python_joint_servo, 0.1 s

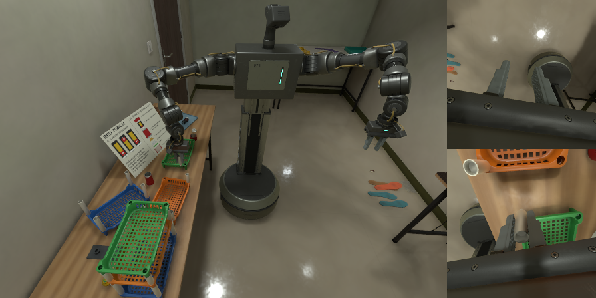R joints 90 64 -113 100 -67 -4 127, 451 -478 127, 0 0 -100, -1 -100 0, 18. L joints 120 39 -128 81 -76 25 120, 577 412 336, 0 1 -100, -13 -99 -1, 36. Torso joints 808. Base. Camera 1314 -241 943, -76 0 -65, -1 100 1
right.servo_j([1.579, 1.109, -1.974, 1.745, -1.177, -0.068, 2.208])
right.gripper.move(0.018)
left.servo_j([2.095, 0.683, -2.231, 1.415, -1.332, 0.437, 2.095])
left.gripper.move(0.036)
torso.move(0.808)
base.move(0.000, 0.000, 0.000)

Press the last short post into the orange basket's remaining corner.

right.servo_j([1.575, 1.107, -1.975, 1.702, -1.171, -0.053, 2.170])
right.gripper.move(0.000)
left.servo_j([2.096, 0.683, -2.231, 1.417, -1.333, 0.436, 2.097])
